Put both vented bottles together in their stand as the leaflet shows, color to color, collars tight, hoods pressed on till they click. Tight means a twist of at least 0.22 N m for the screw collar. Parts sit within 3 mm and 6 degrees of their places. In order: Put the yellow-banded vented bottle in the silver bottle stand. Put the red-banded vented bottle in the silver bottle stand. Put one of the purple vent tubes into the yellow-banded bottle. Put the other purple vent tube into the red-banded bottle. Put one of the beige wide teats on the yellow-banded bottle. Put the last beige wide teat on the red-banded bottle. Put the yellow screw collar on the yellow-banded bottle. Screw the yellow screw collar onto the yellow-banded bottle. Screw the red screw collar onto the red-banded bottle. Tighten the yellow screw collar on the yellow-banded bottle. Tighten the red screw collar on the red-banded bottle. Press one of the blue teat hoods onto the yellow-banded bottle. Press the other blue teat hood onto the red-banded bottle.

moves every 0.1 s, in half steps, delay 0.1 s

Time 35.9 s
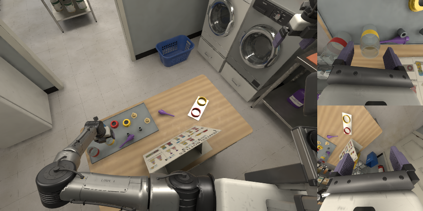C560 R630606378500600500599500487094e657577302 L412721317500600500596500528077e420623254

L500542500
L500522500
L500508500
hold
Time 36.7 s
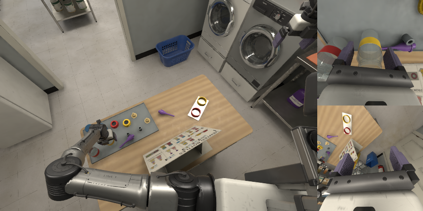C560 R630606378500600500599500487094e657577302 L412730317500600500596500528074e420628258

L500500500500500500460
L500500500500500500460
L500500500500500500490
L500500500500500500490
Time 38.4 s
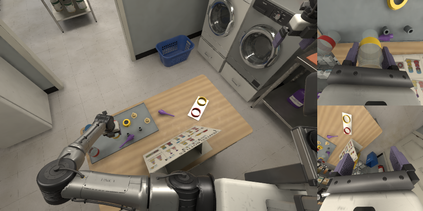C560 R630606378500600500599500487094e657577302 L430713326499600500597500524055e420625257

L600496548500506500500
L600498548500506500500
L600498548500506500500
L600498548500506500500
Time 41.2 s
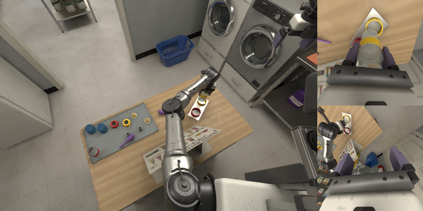C560 R630606378500600500599500487094e657577302 L573713393500600500600500494055e516664335

L508528506
L502520501
L500514500
L498508500
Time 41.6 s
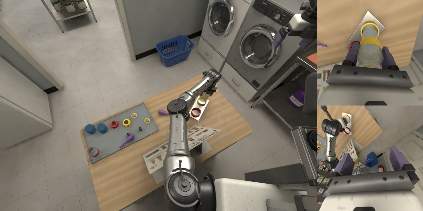C560 R630606378500600500599500487094e657577302 L574718394500600500600500494055e519665334

Le499494502
L500502500
hold
hold
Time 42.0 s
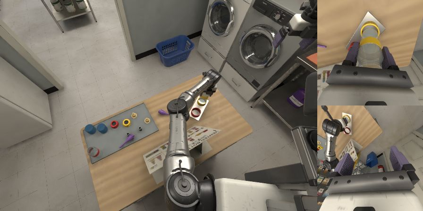C560 R630606378500600500599500487094e657577302 L574719394500600500600500494055e519665334

L499512504
L499526506
L501532504
L500532502
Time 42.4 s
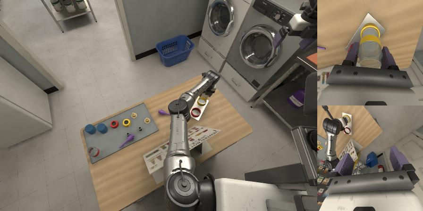C560 R630606378500600500599500487094e657577302 L574723395500600500600500494055e521666334

L498530500
L500528500
L502522500
L501522498
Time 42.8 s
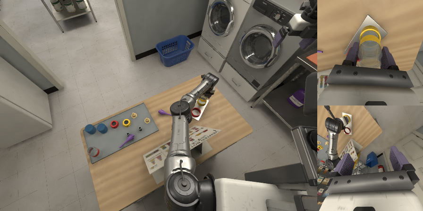C560 R630606378500600500599500487094e657577302 L574727396500600500600500494054e523667333

L501524494
hold
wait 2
L501512496
L500504498498500499520
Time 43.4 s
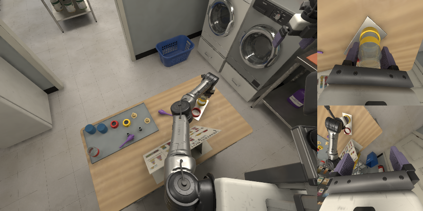C560 R630606378500600500599500487094e657577302 L574727396500600501600500494054e524667333

L500502500
hold
L501502498500500500500
hold
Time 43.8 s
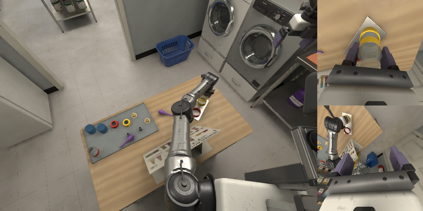C560 R630606378500600500599500487094e657577302 L574727396500600500600500494066e524667333

hold
L499496502
L499478502
L498456500
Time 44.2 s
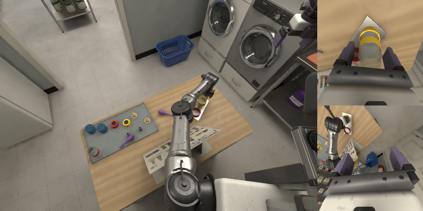C560 R630606378500600500599500487094e657577302 L574727396500600500600500494074e524667333

L488432495
L474422486
L442440471500498500500e402488505
L415468455
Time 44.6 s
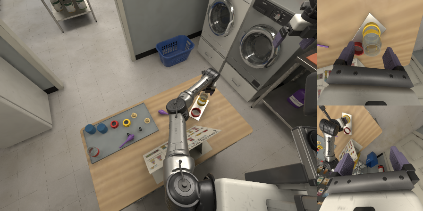C560 R630606378500600500599500487094e657577302 L570713394500600500600500494074e510663335

L398488446498498500500
L398496445498498500503
L397498447498496500500
L397498447
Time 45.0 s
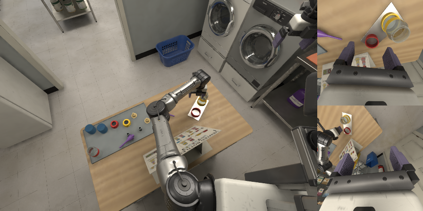C560 R630606378500600500599500487094e657577302 L550710383500600501600500495074e485666329

L396498445
L398500445498498500500e395492449
L398498446498496500500
L397498447
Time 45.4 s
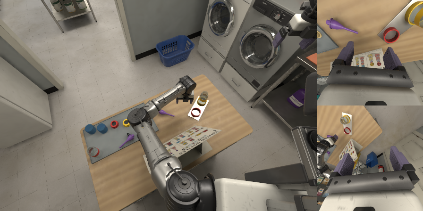C560 R630607378500600500599500487094e657577302 L529709372500600500600500497077e463665319

L397498447500496500500
L398500446
L400498446
L398496446498498499500
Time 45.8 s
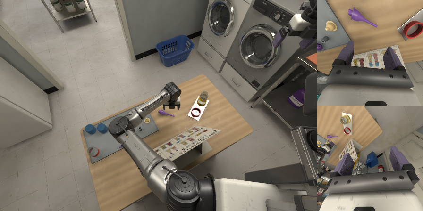C560 R630606378500600500599500487094e657577302 L507708361500600501600500500077e445661304

L398496446498496500500
L399496448
L399498448500496500500
L398498446
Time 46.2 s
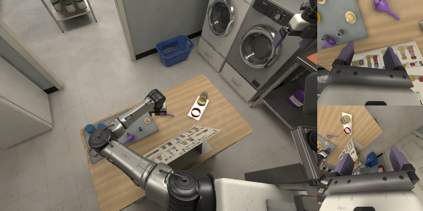C560 R630606378500600500599500487094e657577302 L486708350500600500600500502077e431652287

L398496446500496500500
L401496448
L401496448498498500500
L398496446498496500500
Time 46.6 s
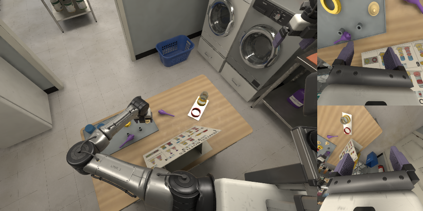C560 R630606378500600500599500487094e657577302 L468707340500600500600500504077e424642274

L398496446500496500500
L399498448
L399498448500498500500
L399496448500496500500e498450443
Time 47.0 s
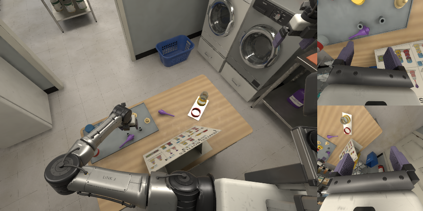C560 R630606378500600500599500487094e657577302 L444706328500600500600500506077e420624256

L398496446
L400496446500496500500
L398496446
L399496448
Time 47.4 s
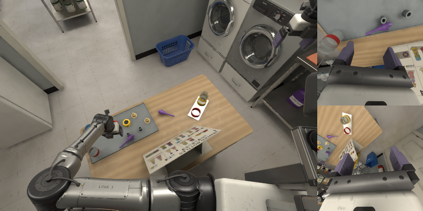C560 R630606378500600500599500487094e657577302 L425706318500600500600500508077e420617248

L399496448500498500500
L403498447
L405502449500496502500
L415510455
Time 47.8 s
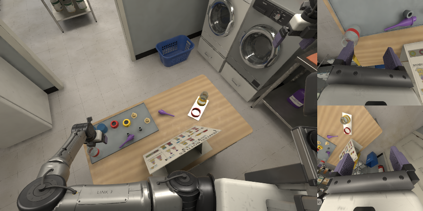C560 R630606378500600500599500487094e657577302 L402705305501600500600499510077e421612241

L439520468
L465528484498500500500
L486528493
L498522499
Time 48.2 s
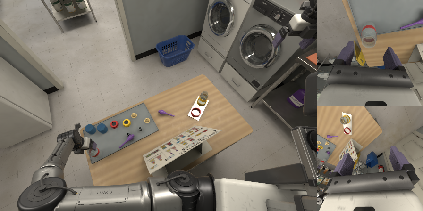C560 R630607378500600500599500487094e657577302 L390708300500600500599500511077e421614242

L500516500
L500510500
L500504500
hold
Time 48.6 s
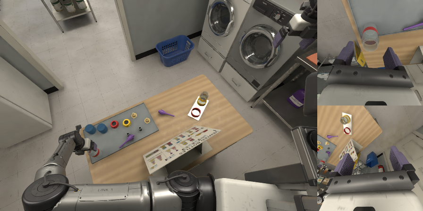C560 R630606378500600500599500487094e657577302 L390712300500600500599500511077e420615243

hold
L502526500
L501552498
L502566500
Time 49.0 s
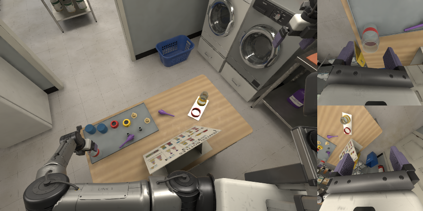C560 R630606378500600500599500487094e657577302 L390717299500600500599500511077e420618245

L500564500
L500554500
L500542500
L500524500
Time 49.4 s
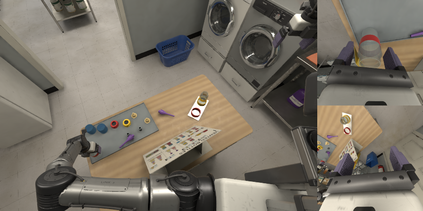C560 R630606378500600500599500487094e657577302 L390729299500600500599500511077e419624251

L500508500
hold
L500500500500500500460
L500500500500500500460
L500500500500500500460
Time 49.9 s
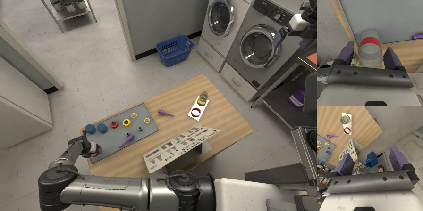C560 R630606378500600500599500487094e657577302 L390730299500600500599500511077e419625251

L500498500500500500460
L500498500500500500460
L500500500500500500460
L500500500500500500490
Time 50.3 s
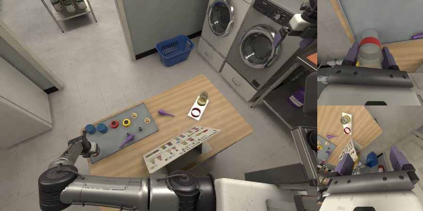C560 R630606378500600500599500487094e657577302 L390730299500600500599500511056e419625251

L500500500500500500490
L500500500500500500490
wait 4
L500478500
L504456501
L521434509500504500500
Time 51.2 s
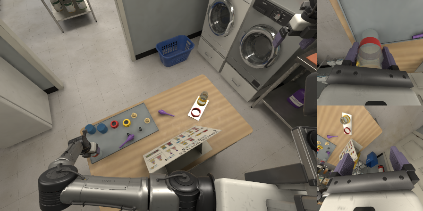C560 R630606378500600500599500487094e657577302 L391727299500600500599500511055e420622249

L544428520500506500500e504464466
L571444530500508500500
L592466539500510498500
L603486543500512498500
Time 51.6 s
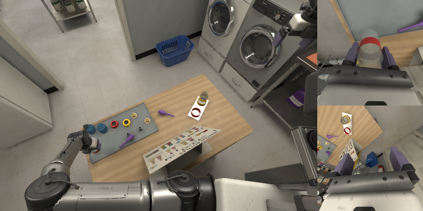C560 R630607378500600500599500487094e657577302 L401715304499600500600501506055e420616244

L604494545500512500500
L603498543500510500500
L603498543500510498500
L605498544500512498500
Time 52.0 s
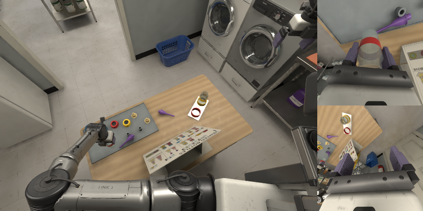C560 R630606378500600500599500487094e657577302 L423713313499600500600501498055e420618249

L604498545500514500500
L604498545500514500500
L604498545501512498500
L604498545501512498500
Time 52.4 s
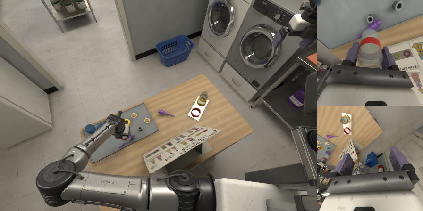C560 R630606378500600500599500487094e657577302 L445713323500600499599500489055e420627258

L604498545500514500500
L603498543500514500500
L605498544500514500500
L603498543500512500500
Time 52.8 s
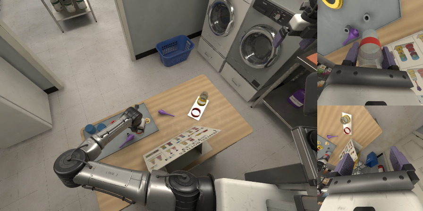C560 R630606378500600500599500487094e657577302 L467712332500600500598500479055e423640271

L605498544500512500500e536560582
L604498545500514500500
L604498545500514500500
L603498543500514500500
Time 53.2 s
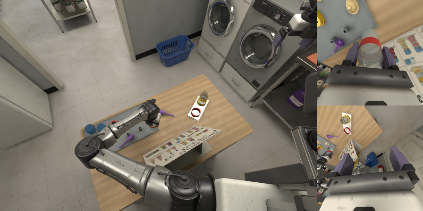C560 R630606378500600500599500487094e657577302 L489712341500600499595500470055e432653288

L603498543502514500500
L605498544501512498500
L604498545500512500500
L603498543500512500500
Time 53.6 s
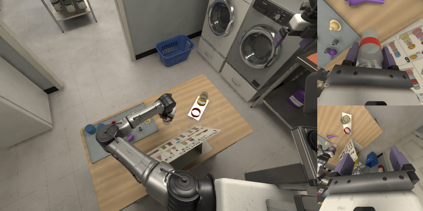C560 R630606378500600500599500487094e657577302 L510712350500600500592500461055e446662305

L603498543500512500500e583520572
L603498543500512500500
L604496545502512500500
L605498544502512500500
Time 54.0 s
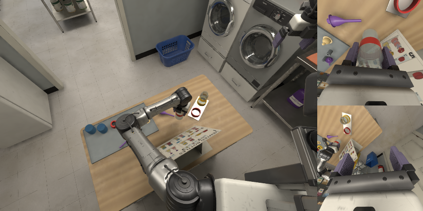C560 R630607378500600500599500487094e657577302 L532711359500600499588500453055e465666319

L603500543500510500500
L596504540500510500500
L585512535502508500500
L559522525502506500500
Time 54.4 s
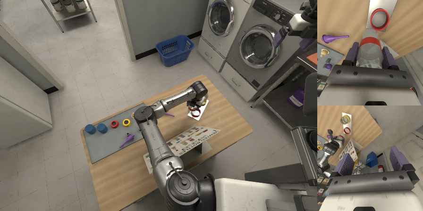C560 R630606378500600500599500487094e657577302 L553712368500600499584500446055e485668328

L532528515
L510528506500502498500
L502522501
L500514500
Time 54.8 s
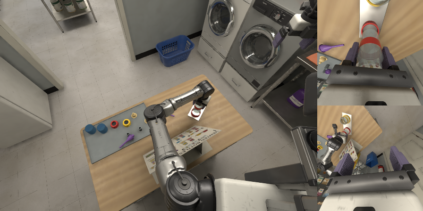C560 R630606378500600500599500487094e657577302 L560717371500600499583500444055e490670329

L500508500
hold
hold
hold
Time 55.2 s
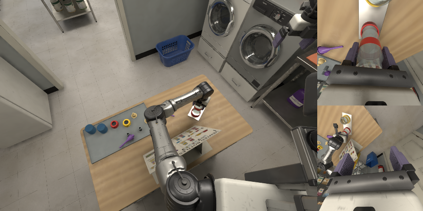C560 R630606378500600500599500487094e657577302 L560719371500600500583499444055e490671329

L500514502
L499528502
L500534500500500502500
L500532500e503506497
L500528502
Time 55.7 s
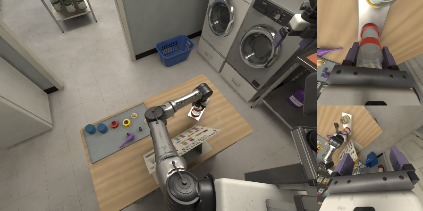C560 R630607378500600500599500487094e657577302 L560724371500600500583500444055e491673328

L500524502
L500522500
L500518498
L500510500
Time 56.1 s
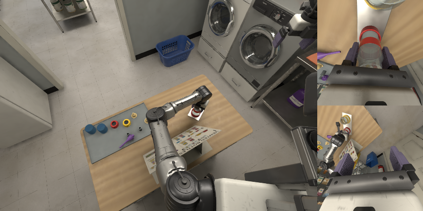C560 R630606378500600500599500487094e657577302 L560729371499600500583500444055e492675327

L500504500
hold
hold
L500504500502500500519
hold
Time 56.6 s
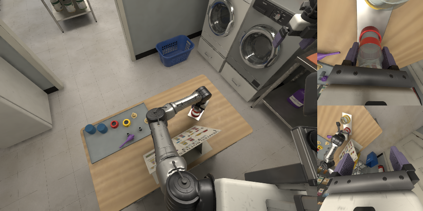C560 R630606378500600500599500487094e657577302 L560730371500600500583500444055e492675327

hold
L500504500500500500500
hold
hold
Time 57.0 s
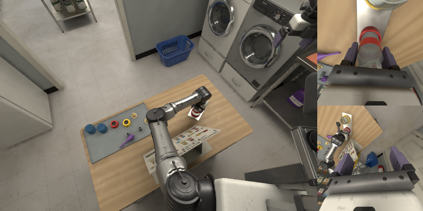C560 R630607378500600500599500487094e657577302 L560730371500600500583500444068e492675327

L500498500
hold
L500488500
L500466500
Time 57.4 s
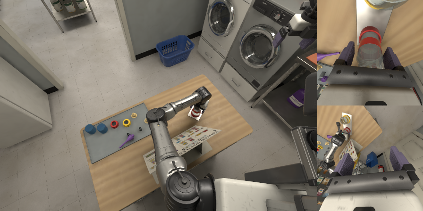C560 R630606378500600500599500487094e657577302 L560730371500600500583500444074e491675327

L499440502
L497416503500504500500
L480416503501514498500
L450438504503528497500
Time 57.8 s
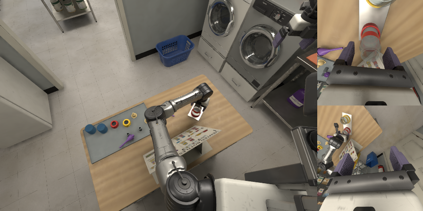C560 R630606378500600500599500487094e657577302 L559719371500600500583500444074e490670329

L423470504503536497500
L417494506503538497500e427480479
L421510507503536495465e432486473
L423516506503536495500e438490472
